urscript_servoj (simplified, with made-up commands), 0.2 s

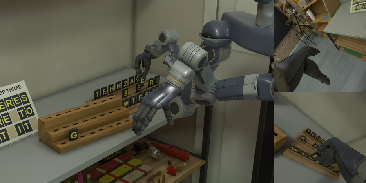R joints 64 30 13 121 1 -110 -10, 216 -574 163, 3 -7 -100, 40 -91 8, 3, tips 15 38 124, 24 56 125, 6 55 125, -10 42 56, -22 42 51. L joints -56 76 53 104 -60 -98 -32, 505 114 261, 0 0 -100, -100 0 0, 96, tips 15 12 123, 21 -106 124, 4 -106 125, -13 -107 122, -28 -104 102. Torso joints 562. Base. Camera 1078 1220 843, -40 -85 -36, -91 42 2
right: servoj([1.1112, 0.5237, 0.2210, 2.1148, 0.0135, -1.9140, -0.1830])
right: rq_move(247)
right: set_thumb([0.015, 0.038, 0.124])
right: set_index([0.024, 0.056, 0.125])
right: set_middle([0.006, 0.055, 0.125])
right: set_ring([-0.010, 0.042, 0.056])
right: set_little([-0.022, 0.042, 0.051])
left: servoj([-0.9787, 1.3344, 0.9273, 1.8189, -1.0496, -1.7157, -0.5519])
left: rq_move(0)
left: set_thumb([0.015, 0.012, 0.123])
left: set_index([0.021, -0.106, 0.124])
left: set_middle([0.004, -0.106, 0.125])
left: set_ring([-0.013, -0.107, 0.122])
left: set_little([-0.028, -0.104, 0.102])
set_torso([0.562])
set_base([0.000, 0.000, 0.0000])

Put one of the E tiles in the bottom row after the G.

right: servoj([0.9749, 0.5064, 0.1420, 2.1558, -0.0994, -1.9252, -0.0332])
right: rq_move(255)
right: set_thumb([0.017, 0.055, 0.117])
right: set_index([0.022, 0.049, 0.122])
right: set_middle([0.005, 0.047, 0.121])
right: set_ring([-0.010, 0.042, 0.057])
right: set_little([-0.021, 0.042, 0.051])
set_base([0.000, 0.000, 0.0004])
